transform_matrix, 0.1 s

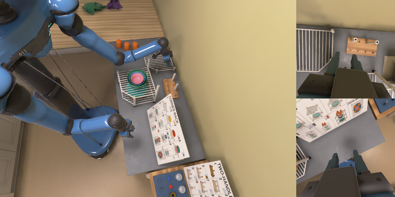R 491 -107 1019, 33 6 -94, 18 -98 0, 44. L 589 506 1021, 32 12 -94, 36 -93 0, 35. Base. Camera 591 -324 1997, -6 44 -90, 96 28 7
right matrix: 0.925 0.184 0.332 0.491 0.173 -0.983 0.062 -0.107 0.338 0.000 -0.941 1.019; gripper: 0.044
left matrix: 0.878 0.357 0.320 0.589 0.336 -0.934 0.120 0.506 0.341 0.002 -0.940 1.021; gripper: 0.035
base: 0.000 0.000 0.000

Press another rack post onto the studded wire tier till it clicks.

right matrix: 0.925 0.184 0.332 0.491 0.173 -0.983 0.061 -0.106 0.338 0.001 -0.941 1.019
left matrix: 0.878 0.357 0.319 0.589 0.336 -0.934 0.120 0.507 0.341 0.002 -0.940 1.020
base: -0.019 0.010 -0.110
